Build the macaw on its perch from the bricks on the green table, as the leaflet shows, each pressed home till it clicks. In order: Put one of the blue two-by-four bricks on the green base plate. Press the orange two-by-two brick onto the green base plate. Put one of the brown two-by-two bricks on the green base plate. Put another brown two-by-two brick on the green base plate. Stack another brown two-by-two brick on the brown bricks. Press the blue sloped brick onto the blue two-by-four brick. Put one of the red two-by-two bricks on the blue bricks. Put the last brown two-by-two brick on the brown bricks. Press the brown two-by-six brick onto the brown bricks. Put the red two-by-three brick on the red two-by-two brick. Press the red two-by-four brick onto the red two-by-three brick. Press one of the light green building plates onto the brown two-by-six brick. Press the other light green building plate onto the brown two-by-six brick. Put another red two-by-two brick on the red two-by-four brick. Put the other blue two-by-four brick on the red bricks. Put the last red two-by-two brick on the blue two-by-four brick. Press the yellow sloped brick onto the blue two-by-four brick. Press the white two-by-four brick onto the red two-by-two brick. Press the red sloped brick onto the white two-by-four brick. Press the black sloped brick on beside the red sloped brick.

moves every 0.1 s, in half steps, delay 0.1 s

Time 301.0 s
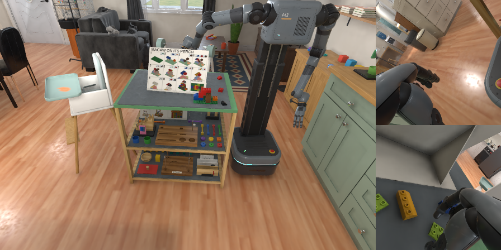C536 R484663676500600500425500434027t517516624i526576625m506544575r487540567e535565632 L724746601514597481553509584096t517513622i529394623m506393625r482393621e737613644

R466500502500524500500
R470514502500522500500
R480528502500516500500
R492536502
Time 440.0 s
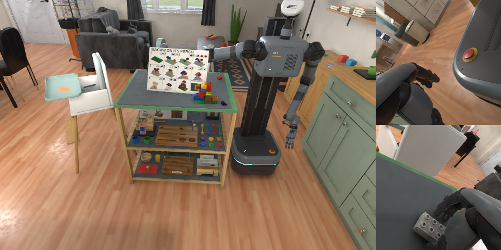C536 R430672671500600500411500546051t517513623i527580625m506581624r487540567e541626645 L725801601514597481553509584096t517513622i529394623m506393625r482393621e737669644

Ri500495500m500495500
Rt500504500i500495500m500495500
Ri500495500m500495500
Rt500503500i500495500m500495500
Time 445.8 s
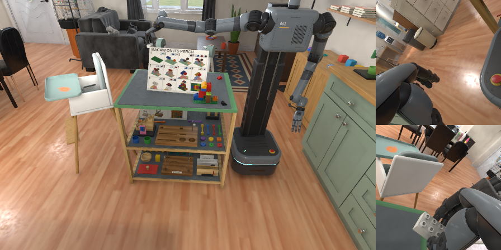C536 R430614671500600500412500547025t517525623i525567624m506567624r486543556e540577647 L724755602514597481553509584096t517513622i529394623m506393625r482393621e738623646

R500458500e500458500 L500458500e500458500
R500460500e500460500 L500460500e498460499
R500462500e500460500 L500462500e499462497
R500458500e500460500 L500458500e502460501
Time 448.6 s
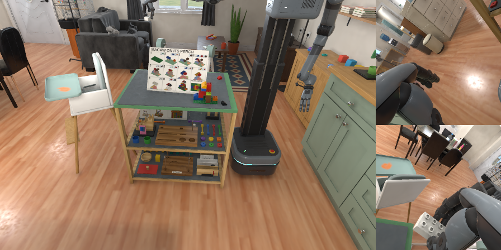C536 R430568671500600500412500547025t517525623i525567624m506567624r486543556e541530647 L724708601514597481553509584096t517513622i529394623m506393625r482393621e737576644

R529524473500490500500
R544536459500484500500
R557548446498476499500
R564550436498470499500
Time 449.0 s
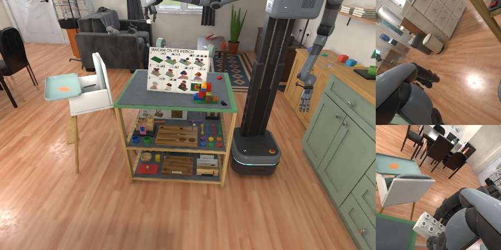C536 R435573665500600501408500540025t517525623i525567624m506567624r486543556e548539653 L724708602514597481553509584096t517513622i529394623m506393625r482393621e737576644

R569550432498466499500
R569548432498464499500
R568542429498460499500
R568536429498458499500
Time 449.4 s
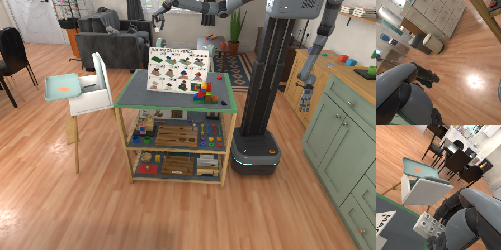C536 R450583651499600500401499517025t517525623i525567624m506567624r486543556e562553659 L724708602514597481553509584096t517513622i529394623m506393625r482393621e737576644

R570532430499458497500
R570528430499456497500
R571524429498454499500e548510521
R571524429498454499500
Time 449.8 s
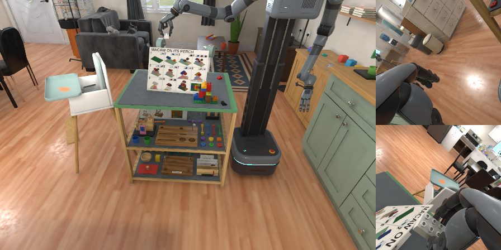C536 R464590636500600500401500486025t517525623i525567624m506567624r486543556e574560663 L724708602514597481553509584096t517513622i529394623m506393625r482393621e737576644

R568522429499454497500
R568522429499454497500
R568522429500452500500
R568524429498452499500
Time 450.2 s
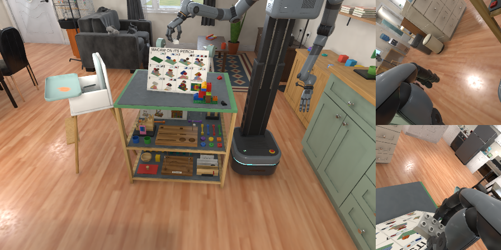C536 R480595621500600500411500454025t517525623i525567624m506567624r486543556e583561666 L725708602514597481553509584096t517513622i529394623m506393625r482393621e737576644

R570524430499452497500
R570522430501454498500
R569522428498456499500
R568524429498456499500
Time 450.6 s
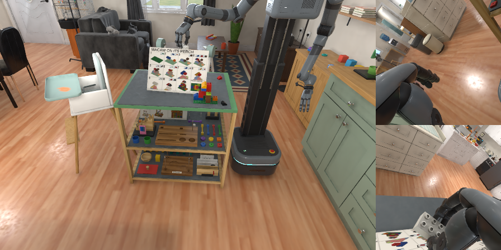C536 R495600606500600501432500426025t517525623i525567624m506567624r486543556e588561668 L724708602514597481553509584096t517513622i529394623m506393625r482393621e737576644

R568530429498456499500
R568536429501458498500
R566542433501460498500
R565550434498462499500
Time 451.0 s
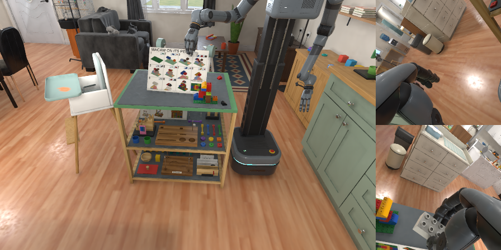C536 R510606591500600500459500409025t517525623i525567624m506567624r486543556e589561668 L724708602514597481553509584096t517513622i529394623m506393625r482393621e737576644

R564558436498466499500
R561564437500468500500
R558566442500472500500
R553564446500476500500
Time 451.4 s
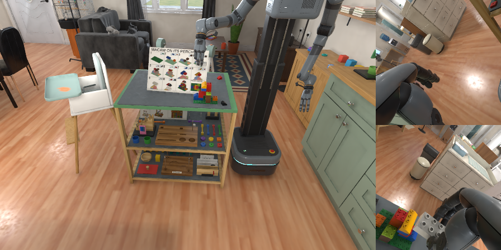C536 R524619577500600500484500401025t517525623i525567624m506567624r486543556e588565664 L724708602514597481553509584096t517513622i529394623m506393625r482393621e737576644

R545556455501486498500
R535544463498494499500
R525532475
R516518486500500500500
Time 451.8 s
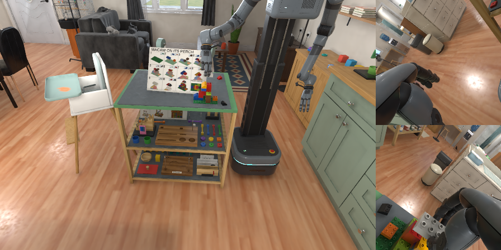C536 R533631567500600500496500400025t517525623i525567624m506567624r486543556e588569659 L724708601514597481553509584096t517513622i529394623m506393625r482393621e737576644

R509508494
hold
hold
Rm500486495
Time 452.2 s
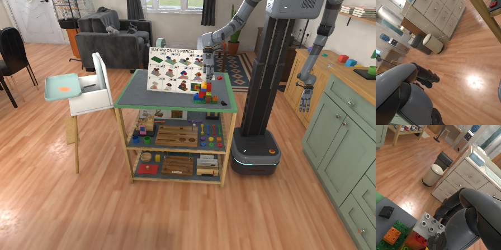C536 R536633565500600500496500400025t517525623i525567624m506567624r486543556e589570658 L725708602514597481553509584096t517513622i529394623m506393625r482393621e737576644

R500502500
R498512499
R497522498498498499500
R497528498e500508488
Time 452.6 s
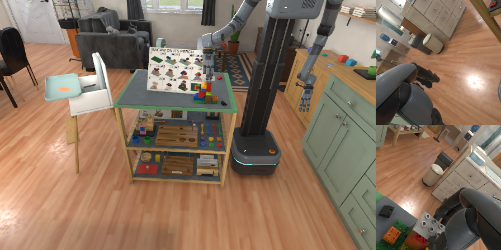C536 R536635565500600500496500400025t517525623i525567624m506567625r486543556e589571657 L725708602514597481553509584096t517513622i529394623m506393625r482393621e737576644

R498530499
R501524503
R502516504
R497506498
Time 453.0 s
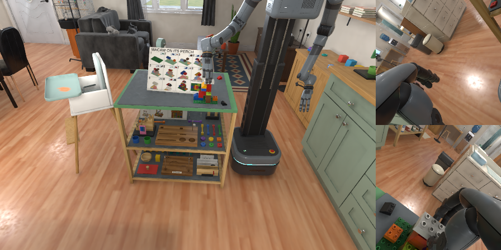C536 R535641565501600499497499400025t517525623i525567624m506567625r486543556e589572655 L724708601514597481553509584096t517513622i529394623m506393625r482393621e737576644

R494500491
R499502494
R505504503
R509502508
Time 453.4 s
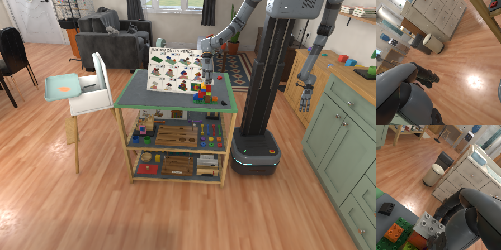C536 R535641564500600499497499400025t517525623i525567624m506567625r486543556e588572654 L724708602514597481553509584096t517513622i529394623m506393625r482393621e737576644

R508500510
R504502505
R497506498
R492504497
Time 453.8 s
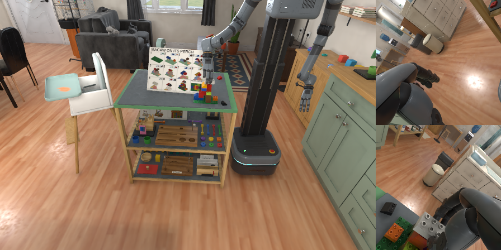C536 R536641565500600499497499400025t517525623i525567625m506567625r486543556e589572656 L725708602514597481553509584096t517513622i529394623m506393625r482393621e737576644

R491502499
R497502498
R503504499
hold
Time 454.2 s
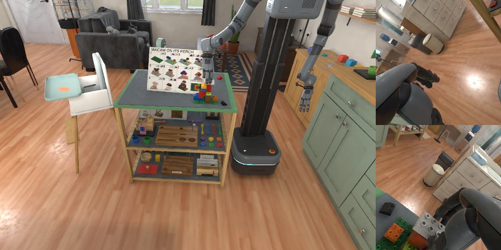C536 R535641564501600499497499400025t518525623i525567624m506567625r486543556e588572655 L725708602514597481553509584096t517513622i529394623m506393625r482393621e737576644

R499506502
R499510502
R499514502
R499516502
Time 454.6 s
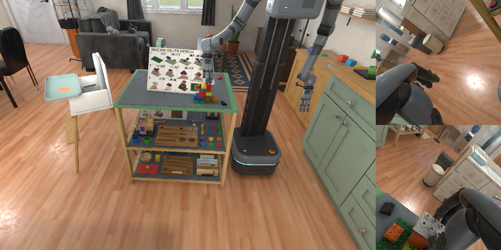C536 R535641564500600499497499400025t517525623i525567624m506567624r486543556e588572655 L725708602514597481553509584096t517513622i529394623m506393625r482393621e737576644

R499518502
hold
hold
Rt502530489
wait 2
R499516502
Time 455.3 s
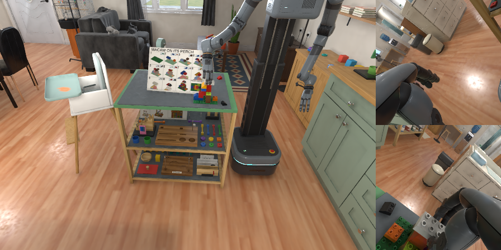C536 R535642564500600499497499400025t517525623i525567624m506566624r486543556e588572655 L725709602514597481553509584096t517513622i529394623m506393625r482393621e737576644

R499518502
R499520502
R499524502
R496524502501498494500
R496524502502498489500
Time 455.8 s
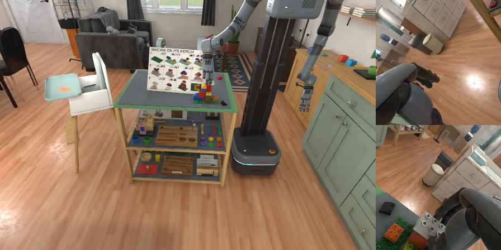C536 R535642564500600499497499400025t517524623i525566624m506566624r486543556e588572654 L725709602514597481553509584096t517513622i529394623m506393625r482393621e737576644

R499524502502500501500
R503522502502500515500e516500508
R502522501502500508500e498492511
R499520502501500494500e477490507
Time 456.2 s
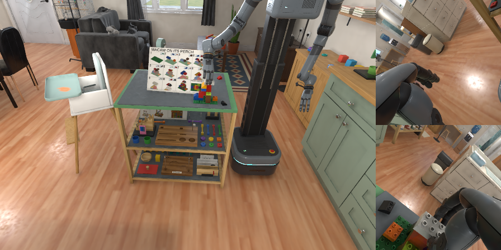C536 R535642564496600499497499400025t517524623i525566624m506566624r486543556e589572655 L725709602514597481553509584096t517513622i529394623m506393625r482393621e737576644

R496510502501498491500
R498500503
R499500502
R499500502
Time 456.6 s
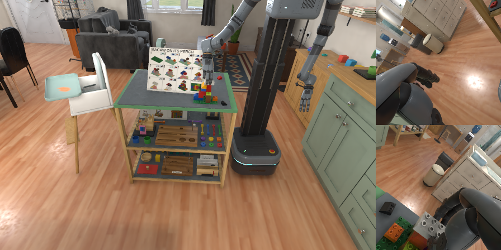C536 R535642564500600499497499400025t517524623i525566624m506566624r486543556e585570657 L724708601514597481553509584096t517513622i529394623m506393625r482393621e737576644

hold
hold
hold
hold
